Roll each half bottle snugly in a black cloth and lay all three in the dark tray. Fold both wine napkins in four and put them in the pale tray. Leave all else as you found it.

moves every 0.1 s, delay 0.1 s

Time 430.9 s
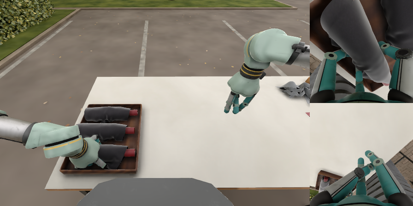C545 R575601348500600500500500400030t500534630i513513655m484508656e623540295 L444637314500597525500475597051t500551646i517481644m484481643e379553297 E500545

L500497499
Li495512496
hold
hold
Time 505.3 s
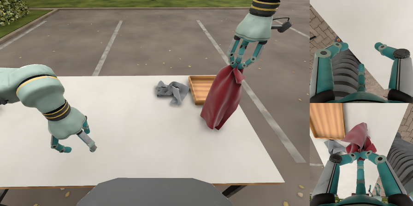C545 R569561360499600500461500408001t500487644i508500646m494500646e608519302 L442607315507600500500500600073t500545647i538478646m461477647e374535288 E500545

R488485497501485503500 L508492511500500491500
R488486497501485502500 L509493511500500490500
R489487497501485502500 L509492511500500491500
R489489497500485502500 L509493511501500491500
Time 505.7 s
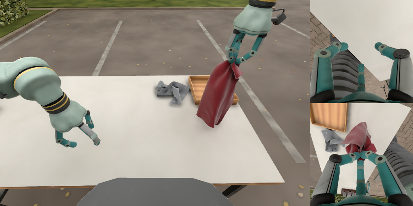C545 R565557360496600501479500402001t500487644i508500646m494500646e606518303 L445605319518598499500501600074t500545647i538478646m461477647e373537287 E500545

R489490497501485503500 L509492512501500490500
R489492496501485503500 L509493512500500490500
R490493496502484502500 L510493512500500490500
R490493497502484502500 L511494512500500490500
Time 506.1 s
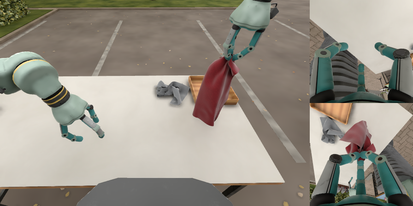C545 R561554359492600501498500400001t500487644i508500646m494501646e605518304 L449602324530595500500500600074t500545647i538478646m461477647e372539287 E500545

R490493497502485502500 L511494512501500489500
R490493497502485502500 L511494512501500489500
R490494496502485502500 L510494512500500489500
R490494496502484501500 L510494512500500489500
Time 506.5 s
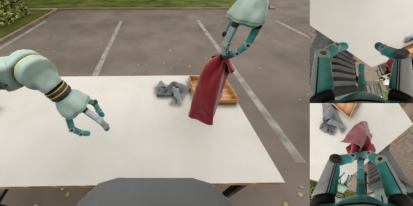C545 R557552358490599502517503402001t500487644i508500646m494501646e603519305 L453601329543590500500500600074t500545647i538478646m461477647e372542287 E500545

R490494497502484501500 L511494512500500489500
R490494497502485502500 L512494513501499489500
R491494497502485502500 L512494513500500489500
R492495497503485502500 L512494513500500489500
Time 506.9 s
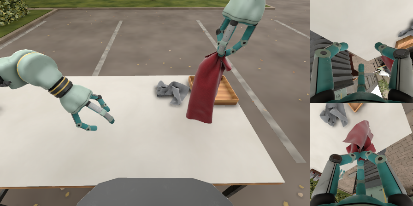C545 R553550358488599502536506407001t500487644i508500646m494501646e602520307 L457599334555584500500500600074t500545647i538478646m461477647e372545288 E500545

R491495497503485502500 L512494513500500489500
R491495497502485502500 L513495513501500489500
R491495496502485502500 L513495513501500489500
R492495496502485502500 L513495513500500490500
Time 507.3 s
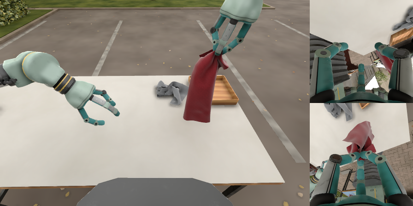C545 R550548357485599502553510416001t500488644i508500646m494501646e601521308 L462597339566575500500500600074t500545647i538478646m461477647e373549290 E500545

R492496496502484502500e495500503 L513495513500499490500
R492496497502484502500e494498503 L514495513500499489500
R492496497502485501500e494499503 L514496513500500489500
R492497497503485502500e494503505 L513495514501500489500
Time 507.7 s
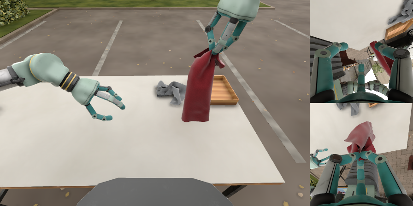C545 R547548356483598501568513428001t500488644i508500646m494501646e599521309 L467595344575566500500501600074t500545647i538478646m461477647e375553292 E500545

R492497497503485502500 L514495514501500489500
R493498497502485502500 L514496514500499489500
R494498497502486501500 L513496512500500491500
R495498497502488501500 L511497510500500492500
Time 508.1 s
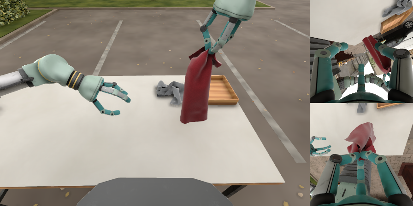C545 R544547356480598501580517442001t500488644i508500646m494501646e598522310 L472594350583556500500501600074t500545647i538478646m461477647e378558295 E500545

R496499497501491501500e497500502 L509497507501500494500
R497499497501494501500e497497501 L507498505500499495500
hold
L502499500500500499500
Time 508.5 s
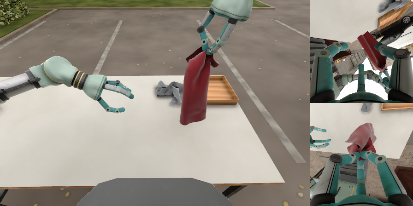C545 R542547355479598500585518450001t500488644i508500646m494501646e598521310 L475593352587550500500501600074t500545647i538478646m461477647e380561297 E500545

R501498499
hold
hold
hold
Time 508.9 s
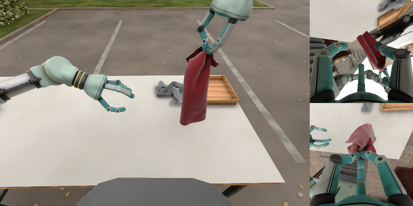C545 R542547355479598500585518450001t500488644i508500646m494501646e598521310 L475593352587550500500500600074t500545647i538478646m461477647e380561297 E500545

hold
hold
hold
hold
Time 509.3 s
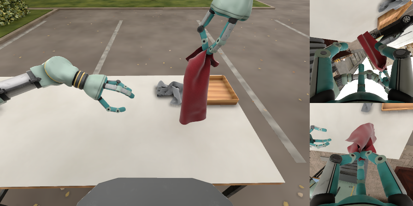C545 R542547355479598500585518450001t500488644i508500646m494501646e598521310 L475593352587550500500500600074t500545647i538478646m461477647e380561297 E500545

R501499498500499500500
L501498499
hold
hold
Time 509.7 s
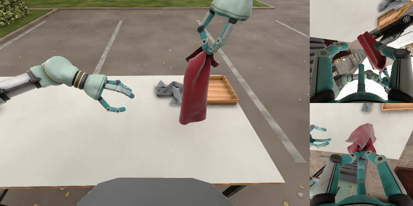C545 R542547355479598500585518450001t500488644i508500646m494501646e598521310 L475593352587550500500500600074t500545647i538478646m461477647e380561297 E500545

hold
hold
Lt500499500m501501500
L502495498501499500500t500491500i492505500m508505500
L504491498501498499500t500488500i490506500m511506500
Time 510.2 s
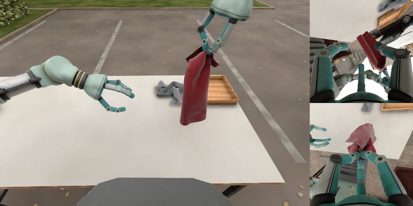C545 R542547355479598500585518450001t500488644i508500646m494501646e598521310 L475593352587550500500500600070t500543647i537478646m462478647e380561297 E500545

L507485498502497499500t500488500i490506500m511506500e500492501
L510481499503496499500t500497499i497502499m504502499
L514476498504495499500t500493498i491505498m509505497
L516473498504495498500t500498500i499501500m502501500
